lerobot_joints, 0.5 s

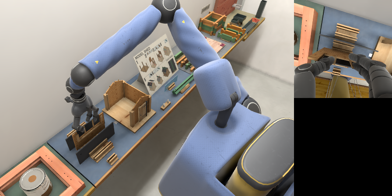R joints 133 -8 -108 100 -59 37 -91, 570 285 180, 2 -2 -100, 37 -93 3, 45, tips 0 -36 176, 15 26 176, -15 39 178. Torso joints 507. Base. Camera -148 535 1066, 53 -47 -70, -65 -76 2
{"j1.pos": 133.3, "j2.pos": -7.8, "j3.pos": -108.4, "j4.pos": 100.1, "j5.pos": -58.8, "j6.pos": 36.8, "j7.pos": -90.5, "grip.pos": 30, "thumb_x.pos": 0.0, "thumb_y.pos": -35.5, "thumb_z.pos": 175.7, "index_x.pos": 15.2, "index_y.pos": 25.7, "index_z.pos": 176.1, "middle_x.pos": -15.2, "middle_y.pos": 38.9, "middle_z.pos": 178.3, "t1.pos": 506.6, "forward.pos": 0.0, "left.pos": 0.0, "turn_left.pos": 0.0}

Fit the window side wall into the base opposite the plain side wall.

{"j1.pos": 135.2, "j2.pos": -7.1, "j3.pos": -106.6, "j4.pos": 98.5, "j5.pos": -61.4, "j6.pos": 40.1, "j7.pos": -85.9, "grip.pos": 20, "thumb_x.pos": 0.0, "thumb_y.pos": -26.0, "thumb_z.pos": 173.6, "index_x.pos": 15.2, "index_y.pos": 25.2, "index_z.pos": 176.1, "middle_x.pos": -15.2, "middle_y.pos": 23.2, "middle_z.pos": 175.3, "t1.pos": 507.4, "forward.pos": 0.0, "left.pos": 0.0, "turn_left.pos": 0.0}
